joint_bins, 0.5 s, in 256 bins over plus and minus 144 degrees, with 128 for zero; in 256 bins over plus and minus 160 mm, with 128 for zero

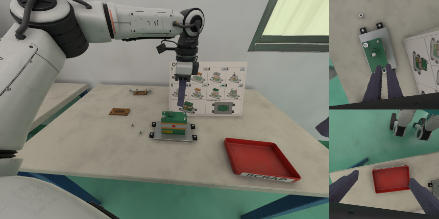R joints 145 47 -116 96 -52 103 -135, 400 -259 273, 0 1 -100, 0 100 1, 128. L joints 122 20 -113 73 -59 89 149, 525 126 170, 0 0 -100, 98 21 0, 12. Torso joints 298. Base. Head 24 38. Camera 149 34 429, 72 32 -62, 40 -92 0

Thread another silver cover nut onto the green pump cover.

128 128 128 128 128 128 128 255 127 125 127 126 129 126 140 0 128 128 128 128 128 128
